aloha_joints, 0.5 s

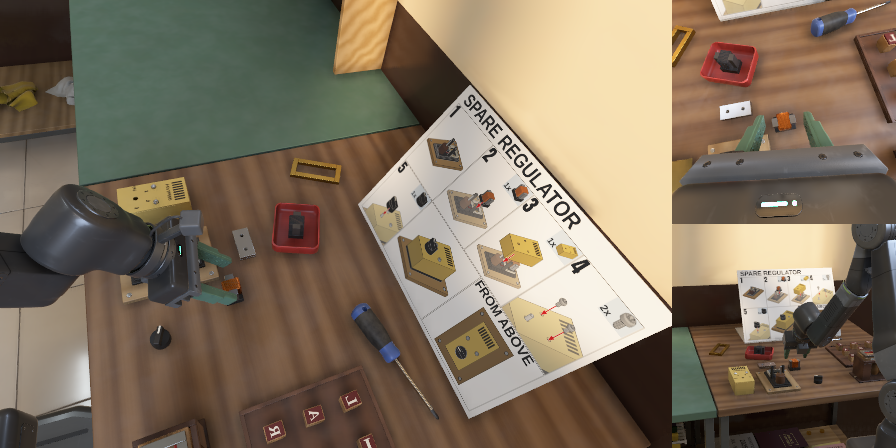R joints 60 27 118 -86 19 -69, 233 -458 799, -2 -62 -79, -100 4 0, 55. Torso joints 274. Camera -70 -470 1363, 52 -27 -81, -30 -95 12
[1.048, 0.463, 2.066, -1.493, 0.337, -1.196, 0.50, 0.274]

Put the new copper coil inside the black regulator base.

[1.113, 0.540, 2.063, -1.790, 0.302, -0.948, 0.50, 0.274]
